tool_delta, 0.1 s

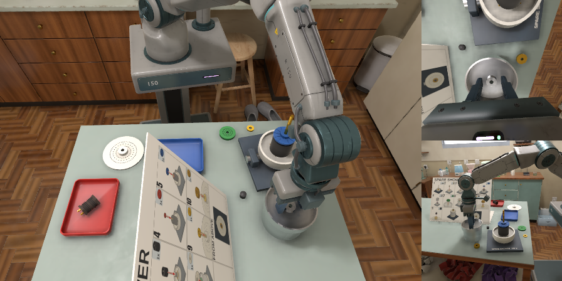R 180 546 244, 0 100 -1, 98 0 22, 41. Base. Camera 627, 1 80 61, 100 -1 0

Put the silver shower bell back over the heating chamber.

R500500500500500500460 B500500500
